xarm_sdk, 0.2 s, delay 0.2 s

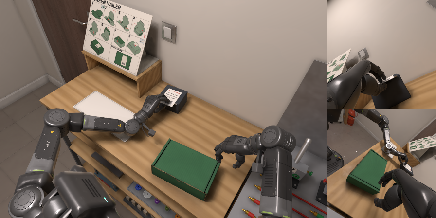R 615 -160 964, 0 -1 -100, -10 99 -1, 39, tips 15 19 125, 23 74 125, 7 74 125, -10 40 66, -21 39 59. L 760 244 898, 89 -9 -46, -46 -9 -88, 5, tips 15 -37 125, 23 -57 125, 6 -56 126, -10 -40 66, -21 -39 60. Base. Camera 142 -248 1686, 53 44 -73, 63 -77 0
right.set_servo_cartesian([615.2, -160.2, 963.5, -179.5, 0.0, -174.2])
right.set_gripper_position(349)
right.move_thumb(14.9, 19.5, 124.5)
right.move_index(23.5, 73.7, 125.5)
right.move_middle(6.5, 74.2, 125.2)
right.move_ring(-9.7, 40.3, 65.6)
right.move_little(-21.3, 39.1, 59.3)
left.set_servo_cartesian([760.0, 243.6, 898.4, -117.3, -7.0, -92.1])
left.set_gripper_position(41)
left.move_thumb(15.2, -37.0, 124.6)
left.move_index(23.4, -57.4, 125.4)
left.move_middle(6.4, -55.8, 126.0)
left.move_ring(-9.8, -40.3, 66.0)
left.move_little(-21.3, -39.2, 59.7)
base.move(0.0, 0.0, 0.0)

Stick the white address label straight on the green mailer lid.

right.set_servo_cartesian([615.0, -160.2, 963.6, -179.5, 0.0, -174.2])
right.move_thumb(14.6, 19.1, 123.9)
right.move_index(24.0, 73.9, 124.8)
right.move_middle(6.5, 74.3, 125.2)
right.move_ring(-9.7, 40.3, 65.7)
right.move_little(-21.1, 39.1, 59.4)
left.set_servo_cartesian([760.1, 243.5, 898.2, -117.3, -7.0, -92.1])
left.set_gripper_position(0)
left.move_thumb(15.1, -45.9, 122.0)
left.move_index(23.5, -51.2, 124.5)
left.move_middle(5.6, -48.2, 123.7)
left.move_ring(-9.9, -40.3, 66.7)
left.move_little(-20.3, -39.2, 59.3)
